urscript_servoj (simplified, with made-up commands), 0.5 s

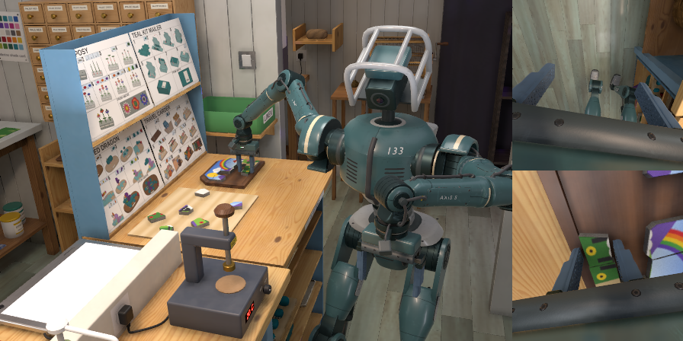R joints 53 141 -122 79 141 -50 -106, -158 -676 32, 0 0 -100, 26 -97 0, 42. L joints 108 36 -95 77 103 -98 41, 537 215 211, 0 0 -100, 0 -100 0, 110. Torso joints 376. Base. Camera 1457 554 886, -74 -54 -39, -57 82 -5
right: servoj([0.9255, 2.4629, -2.1320, 1.3832, 2.4680, -0.8694, -1.8512])
right: rq_move(157)
left: servoj([1.8841, 0.6263, -1.6653, 1.3361, 1.7972, -1.7168, 0.7158])
left: rq_move(0)
set_torso([0.376])
set_base([0.000, 0.000, 0.0000])

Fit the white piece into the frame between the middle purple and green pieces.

right: servoj([0.8862, 2.4875, -2.0841, 1.3957, 2.4732, -0.9049, -1.8625])
right: rq_move(156)
left: servoj([1.8831, 0.6264, -1.6657, 1.3363, 1.7967, -1.7158, 0.7159])
